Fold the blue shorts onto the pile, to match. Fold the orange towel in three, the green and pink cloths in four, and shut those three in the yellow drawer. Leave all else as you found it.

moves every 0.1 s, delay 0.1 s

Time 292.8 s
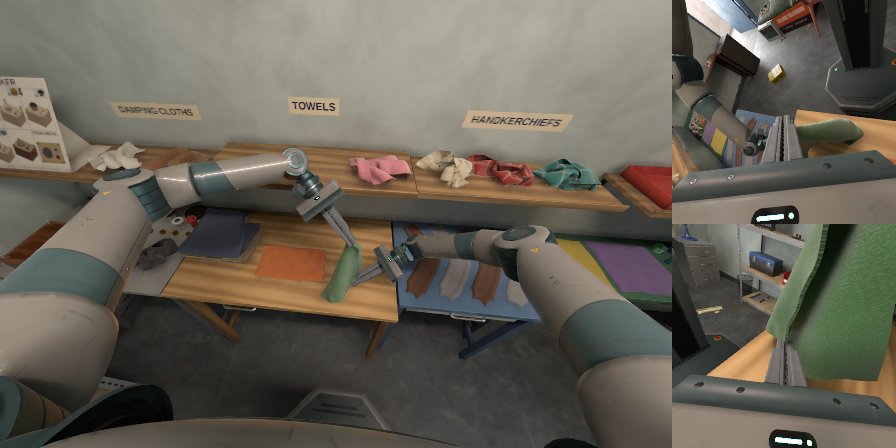C547 R517685352415545471464492593003e603592320 L514623350559567455420552472003e401570338

hold
hold
hold
R501499499
hold
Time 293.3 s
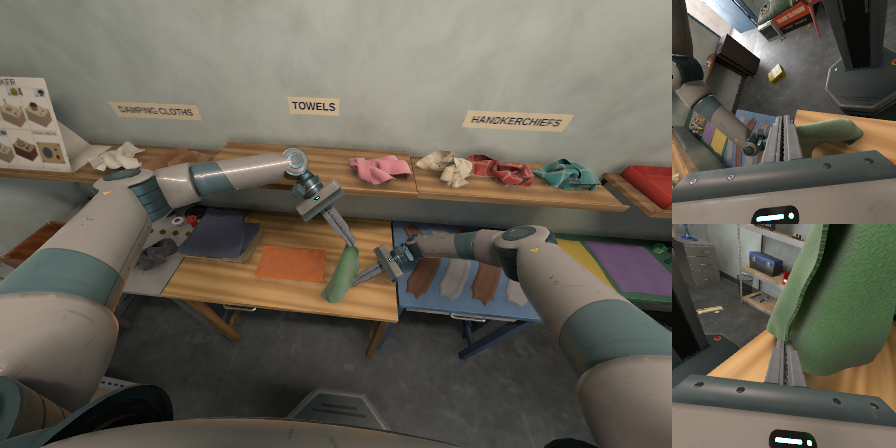C547 R517685352415545471464492593003e603592320 L514623350559567455420552472003e401570338

hold
hold
hold
hold
hold
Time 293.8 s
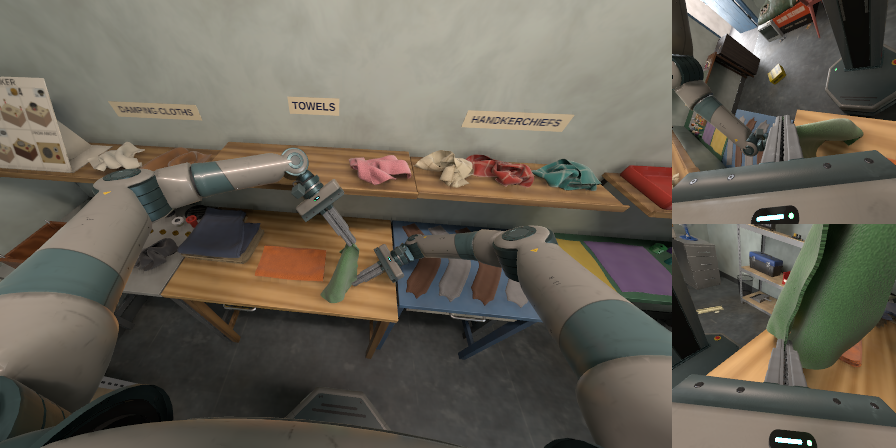C547 R517685352415545471464492593003e603592320 L514623350559567455420552472003e401570338

hold
R500498498e499505498
Re503511493
Re505517489
Re506520486
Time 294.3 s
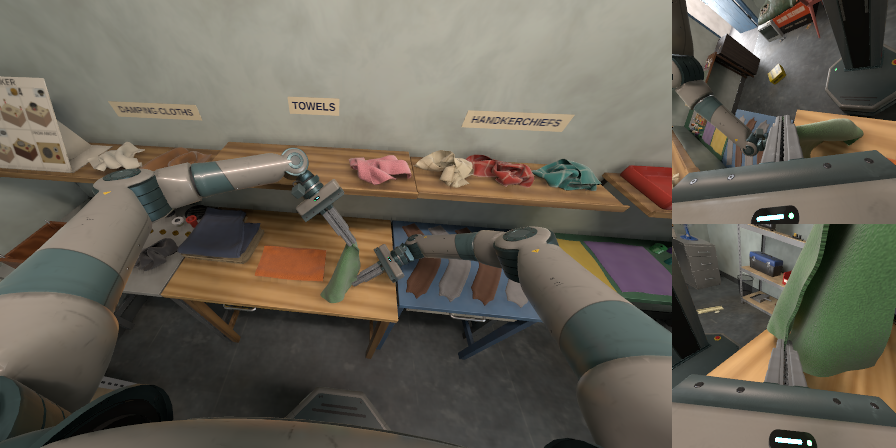C547 R517685352416545471463491593003e604593319 L514623350559567455420553472003e401570338

Re504522485
Re503522485
Re501523485
Re500523485
Re499523485
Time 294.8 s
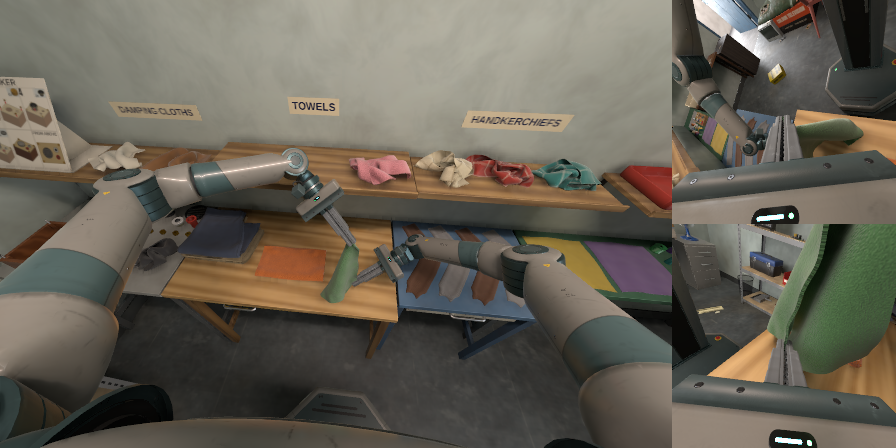C547 R517685352416545471463491593003e607601313 L514623350559567455420552472003e400570338

Re498523485
Re496523485
Re494523485
Re492523486
Re491523486
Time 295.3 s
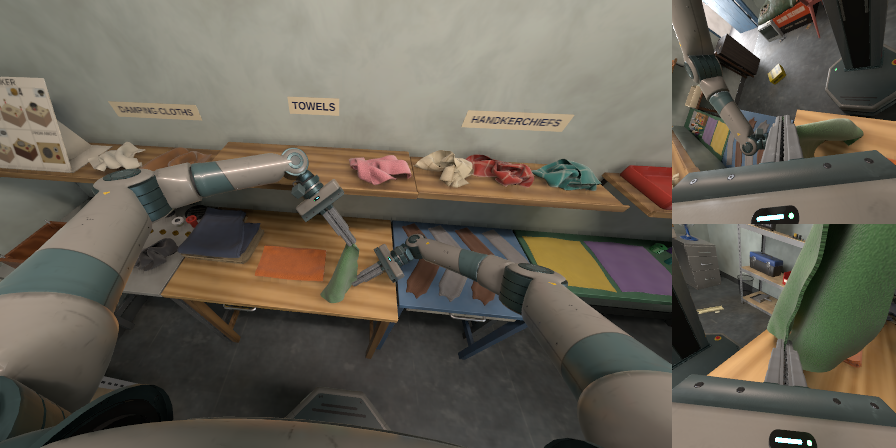C547 R517685352416545471463492593003e607609306 L514623351559567455420552472003e400570338

Re489523486
Re488523486
Re486522487
Re484522487
R501499498500500499500e487519487 L499499499500500500500
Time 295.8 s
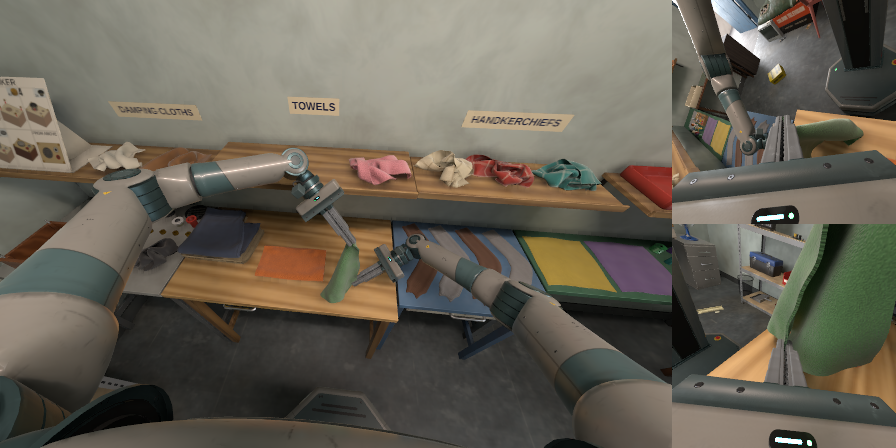C547 R517685352415545471463491593003e605618300 L514623351559567455420552472003e401570338

R505495496502502496500e504512484 L497498498499497500500
R510491494504505492500e522504481 L495496498499494499500
R515486493505507490500e536495479 L493494497498491498500
R518483491506508489500 L493493497498490498500
R521480492506509489500 L492493497498488498500
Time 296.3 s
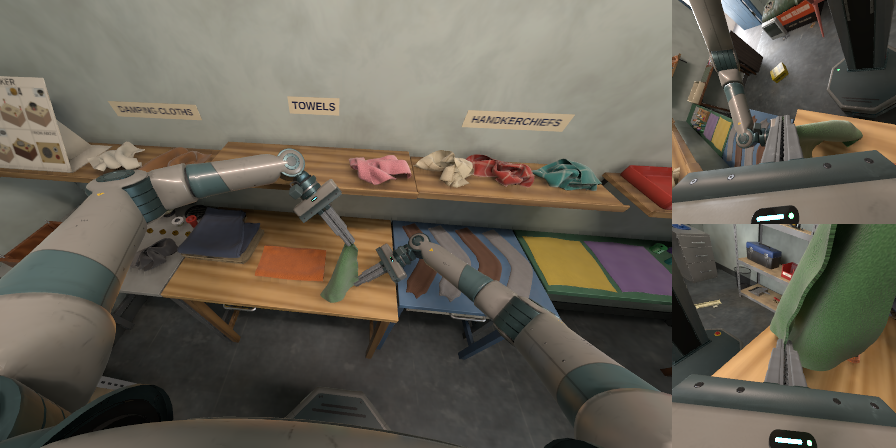C547 R520682350418553477467491594003e612621291 L513622350563565458422553466003e396570336

R523479492507509488500e540487479 L491493498498487497500
R526477493507510487500e538485479 L490494498498486497500
R528476493507510487500e537482481 L490494498497486497500
R529474494507510487500 L490494497497486497500
R529473494507510486500 L490495497497486497500
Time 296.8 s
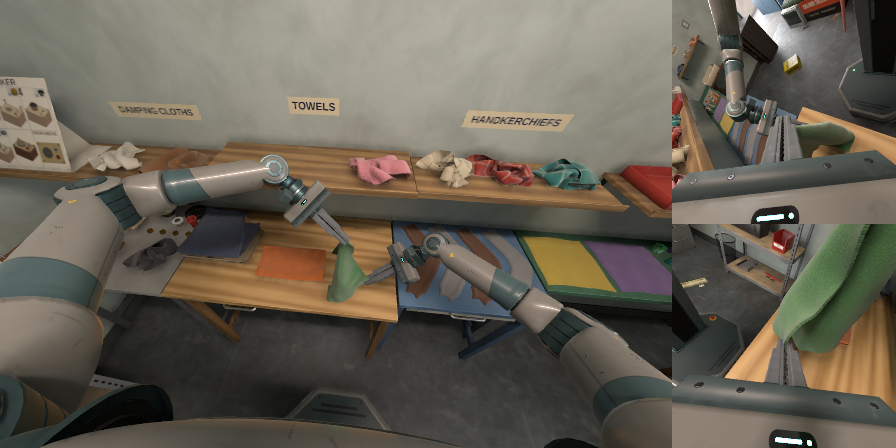C547 R529675348426567491477487596003e626616284 L510620350571562467430554453003e387570331

R528473494507510486500 L490497497497486497500
R527472494507511485500 L490498498497486497500
R526470494508511485500 L489498497497485497500e477497483
R525469494508511485500 L489498497497485497500
R523468494508511485500 L489499497497485497500
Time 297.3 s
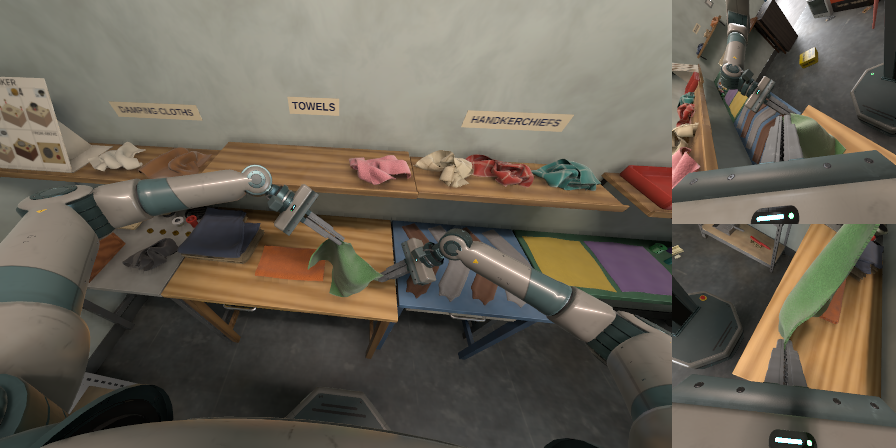C547 R540664346441580508488481597003e639606279 L506619350578559479443554438003e378570325

R521468494508511485500 L489499497498485497500
R519467495508511485500 L489501497498485497500
R516467495508511485500 L489502497498485497500
R514466496508511484500 L489503498497485497500
R513465496508511484500 L489505498497485497500
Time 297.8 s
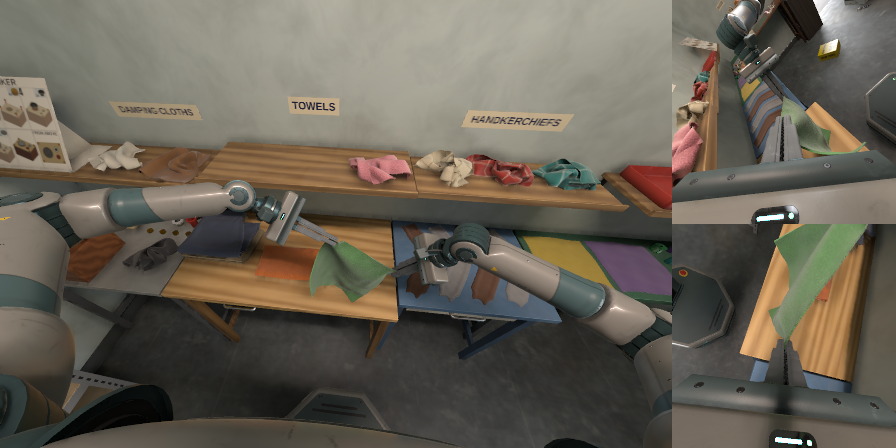C547 R549652344461589525497472596003e644600278 L501619349583555494459554426003e369568318

R511464496508511484500 L489505497497485497500
R509462496508511485500e486489530 L489506497497485497500e487493487
R507461496508511485500e483485537 L490506497497485497500
R505459496508511485500e479483542 L490506497498486497500
R504458497507511485500e473488544 L491506497498486497500
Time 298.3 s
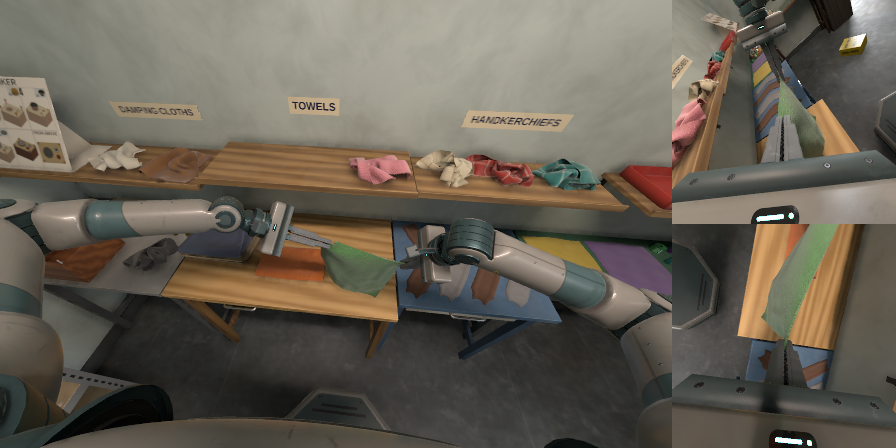C547 R553638343484591539504461592003e640596287 L497622349585552509477552417003e363566312

R502459497507510487500e465498540 L491506497498487497500
R501470498505507490500e471504528
Re481505516
hold
L500499499
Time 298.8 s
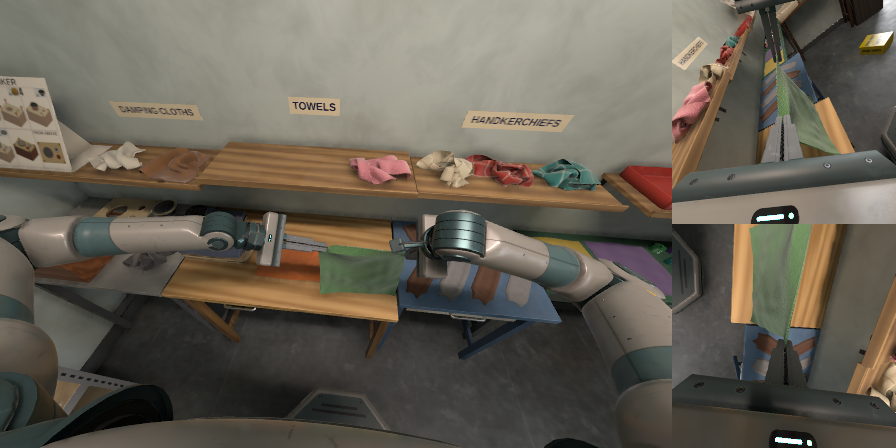C547 R554624342503588547508453588003e630595301 L495624348585549520492550414003e360570306

hold
hold
B496500500
B485500501
B469500502
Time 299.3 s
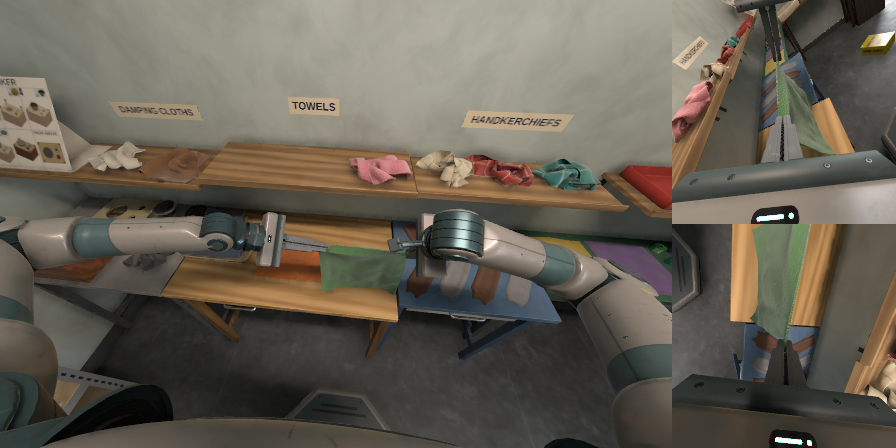C547 R554624342504588547508453588003e629595299 L494624347585549520492550414003e359570303

R501497494 B457500503
B454499503
B462499503
B477500502
L501504508499499501500
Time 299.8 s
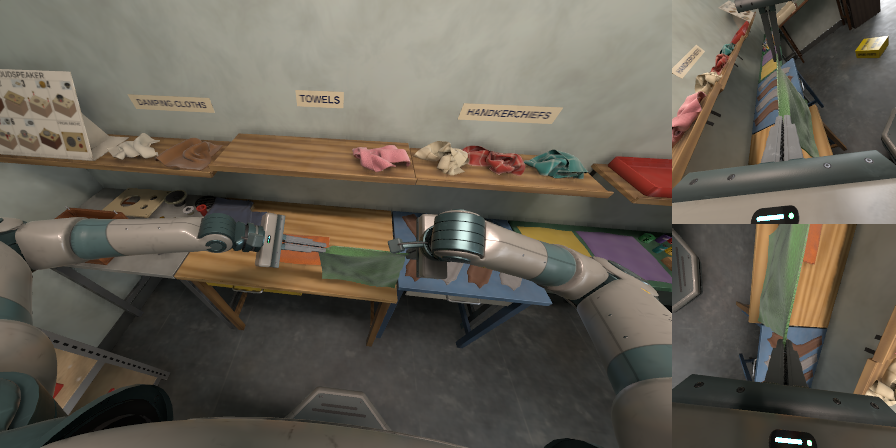C546 R554623343505588548508452587003e630595304 L494623348585549521492551414003e360571308

hold
hold
hold
hold
hold
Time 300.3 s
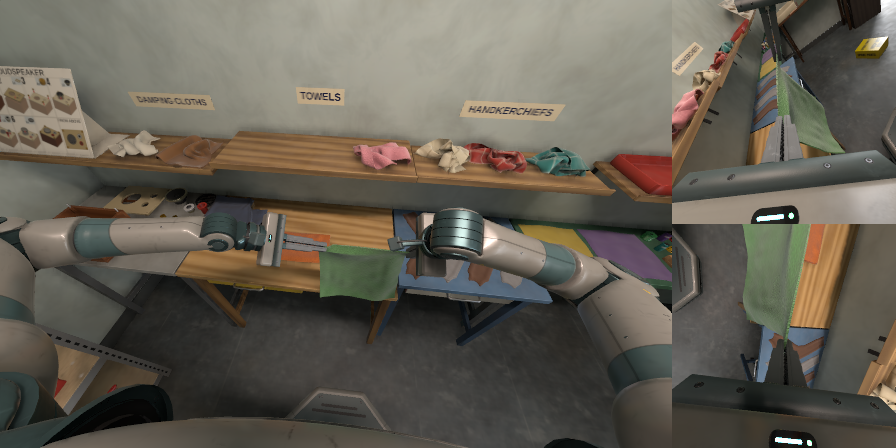C547 R554624342504588546508453588003e629594299 L494624347585549521492550413003e360571304

R500499497500500500500
R501501501
hold
hold
hold
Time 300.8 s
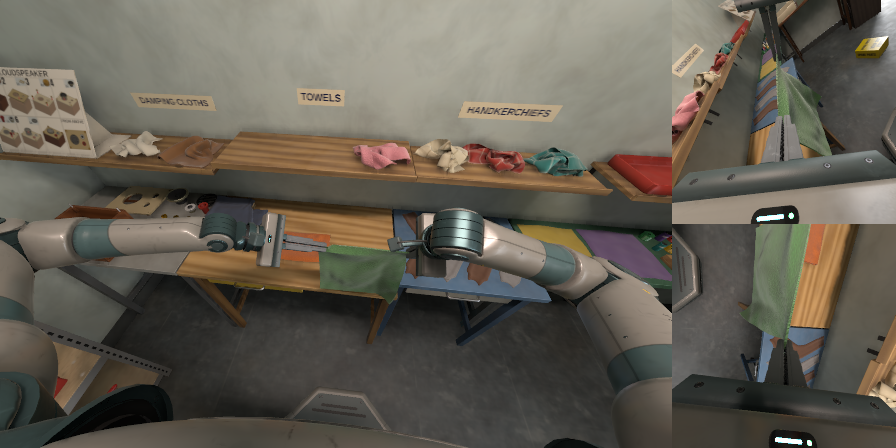C547 R554624342504588547508453588003e629595301 L494624348585549521492550414003e360571305

L499499498
hold
R500499499 L501499499500500500500
hold
hold
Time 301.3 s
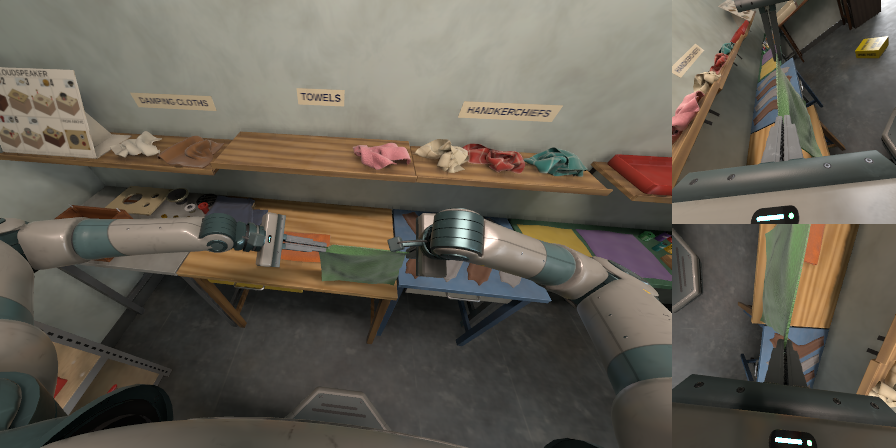C547 R554624342504588547508453588003e629595302 L494624348585549521492550414003e360571306

hold
hold
hold
hold
hold
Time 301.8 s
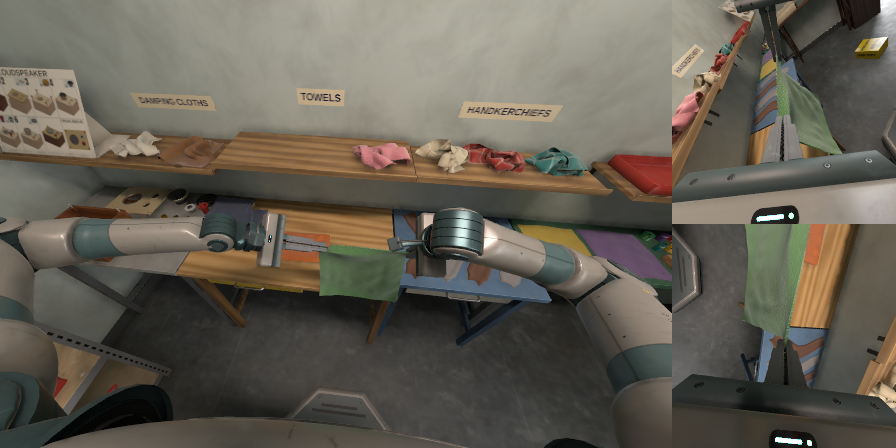C547 R554624342504588547508453588003e629595302 L495624348585549521492550414003e360571306

hold
hold
hold
hold
hold
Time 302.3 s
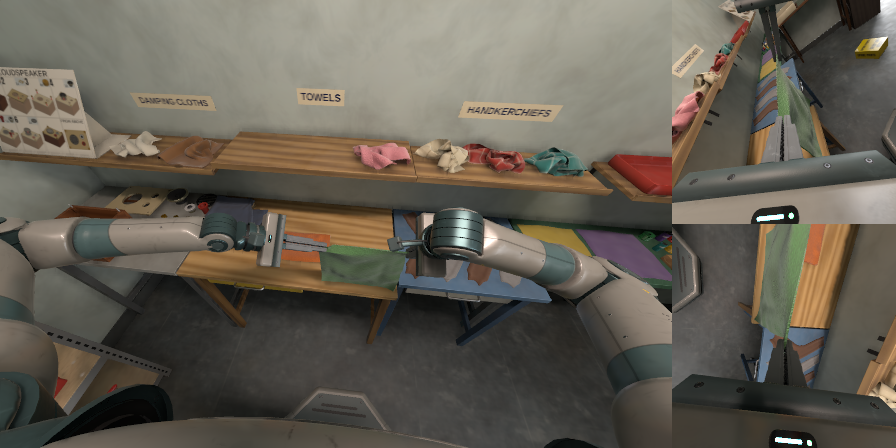C547 R554624342504588547508453588003e629595301 L495624348585549521492550414003e360571306

hold
hold
hold
hold
hold
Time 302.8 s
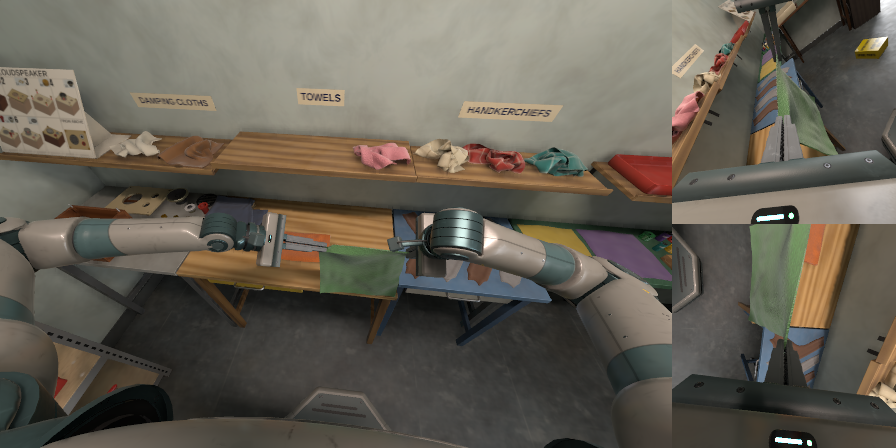C547 R554624342504588547508453588003e629595301 L495624348585549521492550414003e360571306

hold
hold
hold
hold
hold
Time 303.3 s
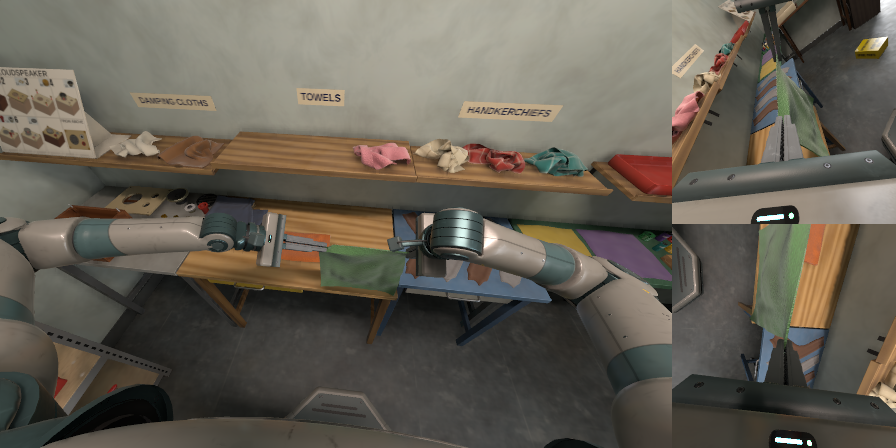C547 R554624342504588547508453588003e629595301 L495624348585549521492550414003e360571306

hold
hold
hold
hold
hold
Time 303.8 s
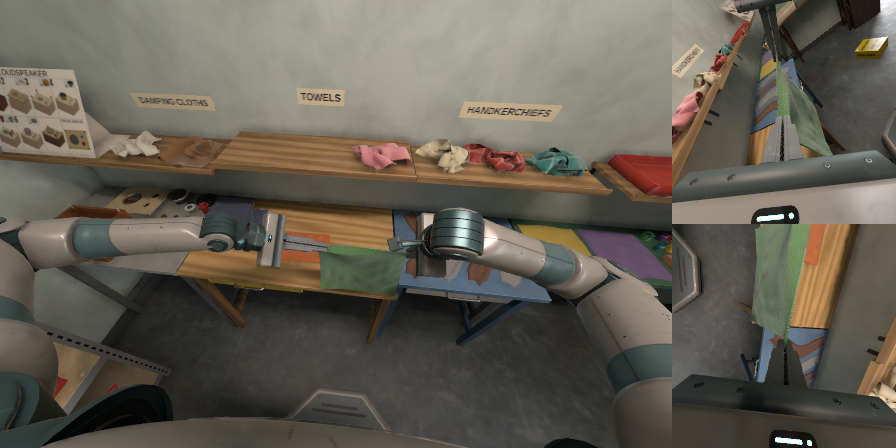C547 R554624342504588547508453588003e629595301 L495624348585549521492550414003e360571306

hold
hold
hold
hold
hold
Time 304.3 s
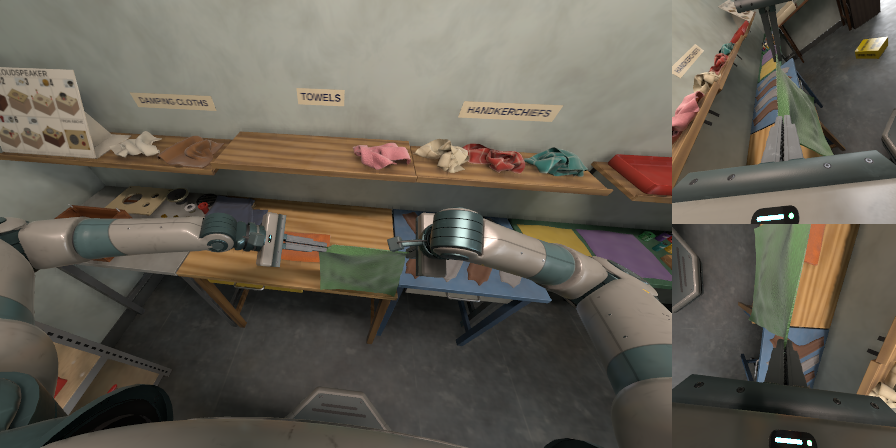C547 R554624342504588547508453588003e629595301 L495624348585549521492550414003e360571306

hold
hold
hold
hold
hold
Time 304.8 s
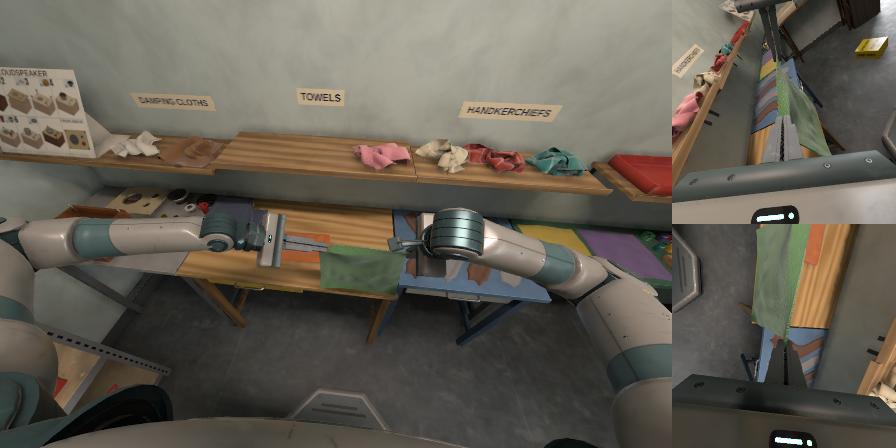C547 R554624342504588547508453588003e629595301 L495624348585549521492550414003e360571306

hold
hold
hold
hold
hold
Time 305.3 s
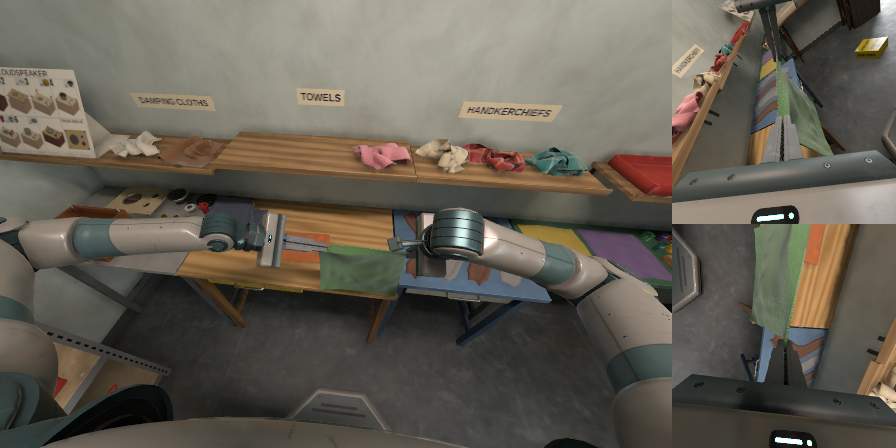C547 R554624342504588547508453588003e629595301 L495624348585549521492550414003e360571306

hold
hold
hold
hold
hold
hold
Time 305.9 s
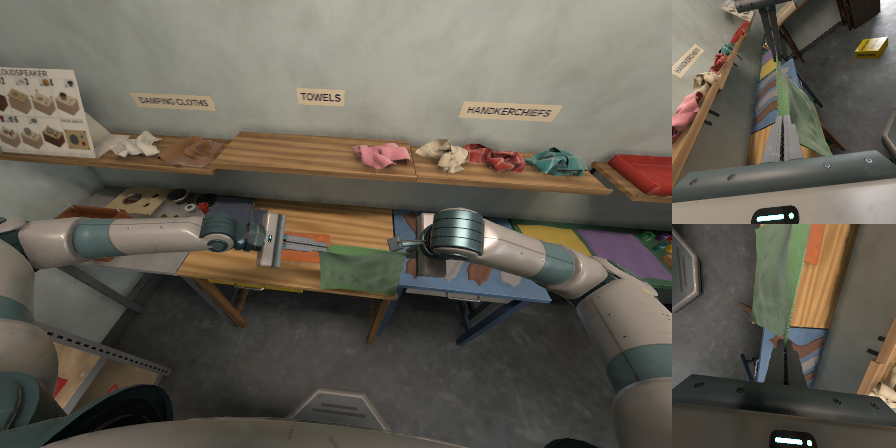C547 R554624342504588547508453588003e629595301 L495624348585549521492550414003e360571306

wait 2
R501509493501497506500 L501509493
R500519487502494512500 L503519489
R500528484503492517500 L504527486500500501500
R500530485504491519500e543517428 L505530487
R501532489504491518500e536519426 L505532491
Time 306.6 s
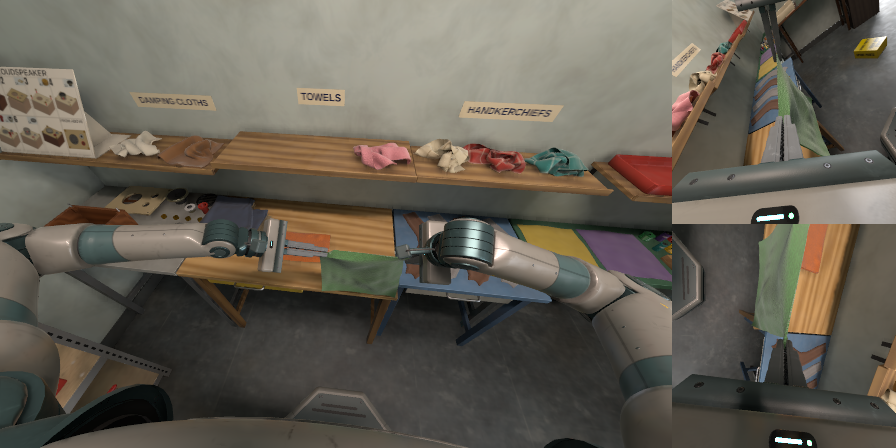C547 R553629340494588547508453588003e636597292 L495629345585549521492550414003e360575305

R501534493504492516500e527521429 L504535494
R501535496504493514500e519520434 L504536496500500500500
R501536498504493513500 L503536497
R501533498504493512500 L502534498
R502530499504494511500 L502530499
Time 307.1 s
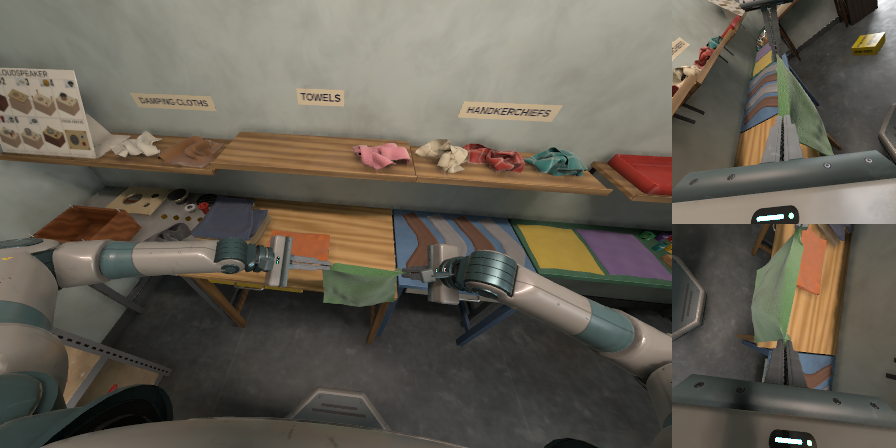C547 R553642338471582548509452587003e646605267 L497642343585549520491550414003e363583304

R502524502504496508500 L501524503501500500500
R502520507 L501520507
R502515514503499502500 L501515514502500500500
R502513521 L501513521
R503512526503500500500 L501512526502499500500
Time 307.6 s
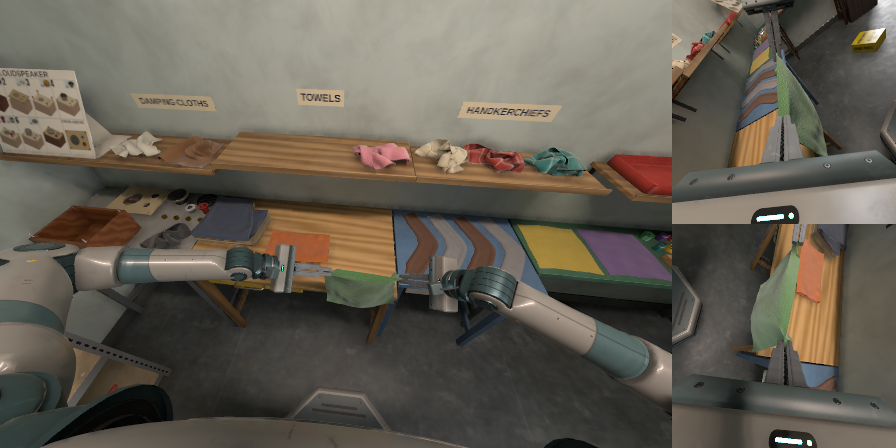C547 R553653340460577550509449586003e649606256 L498652345585549520491551414003e366587306

R504511528e494505512 L502511528502499500500
R504512528503500500500e493505512 L503513529
R504513528e493505513 L502514529503500501500
R503514529502500500500e491506513 L502515530
R503515530502500500500e489507514 L502515531
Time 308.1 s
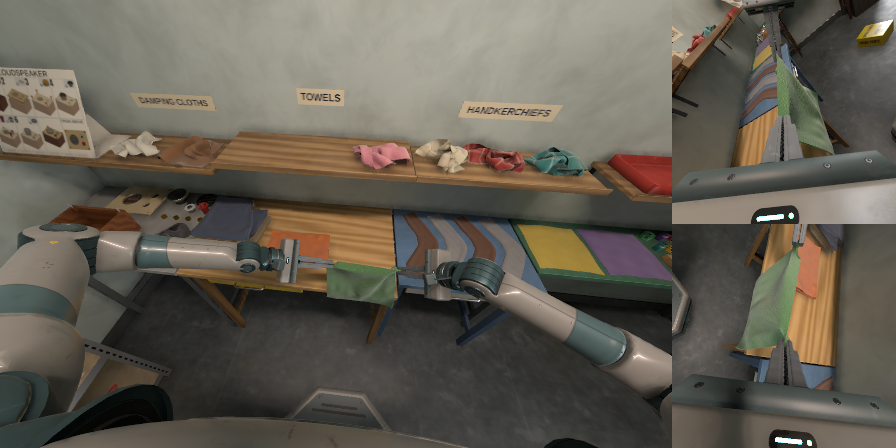C547 R555658350460576551509447584003e646608260 L499658356585548522492553415003e372583316

R503516531502500500500e488508514 L502516532502499500500
R504517532503501500500e488508515 L502517532
R504517532 L502517531502499500500
R504517531 L502517531
R504517530502500499500 L502517530502500501500
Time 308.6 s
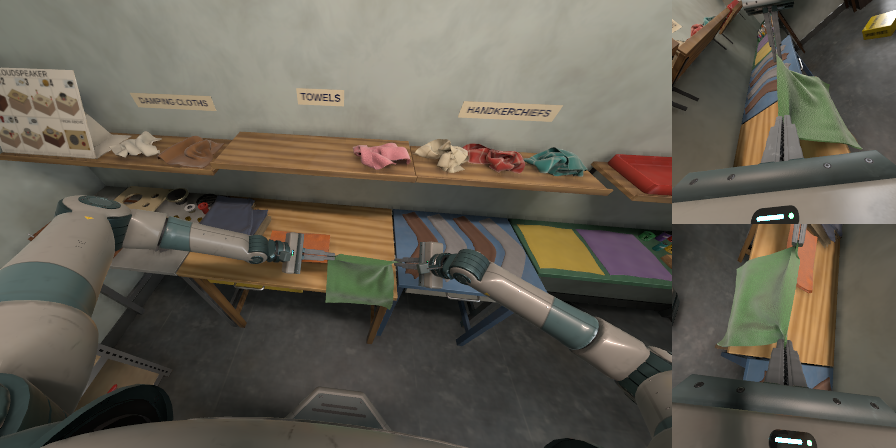C547 R556665363460574553509445583003e642611265 L500665368585547523492555417003e383577327

R504517529503500499500 L502518529502500501500
R504518528 L502518528
R503518527 L502518527502499500500
R503518526502500500500e487505516 L502518527503499500500
R503518526502500500500e486504517 L502518526e526516507
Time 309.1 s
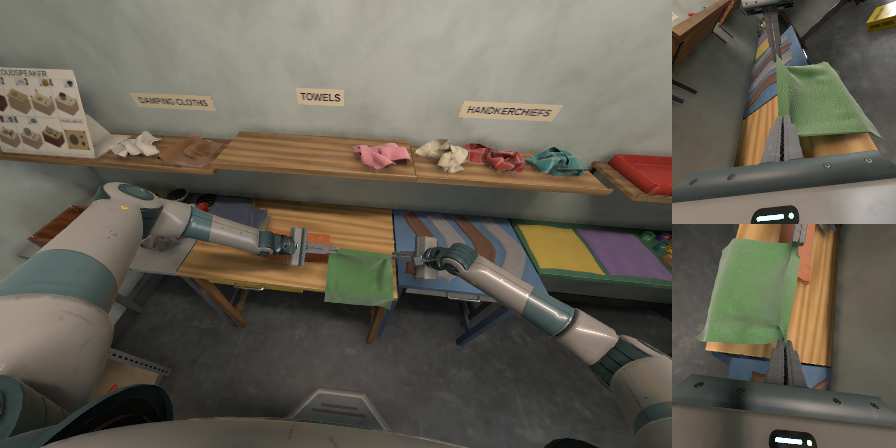C547 R557673375460573555508444582003e636614272 L501673381585547523491557418003e397577335

R503518526503500500500e486504516 L502519526e525519505
R503517524e485505516 L502518524502499500500e522521502
R502512518e489504512 L501513518e516517501
Re493503508
R501502503
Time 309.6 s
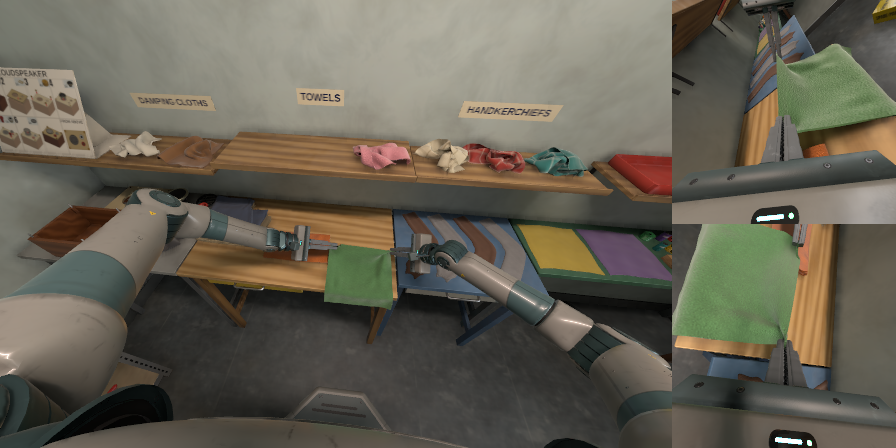C547 R558680384459572556508442581003e632615276 L502680390585546524491558419003e404583336

hold
hold
hold
R500499499
hold
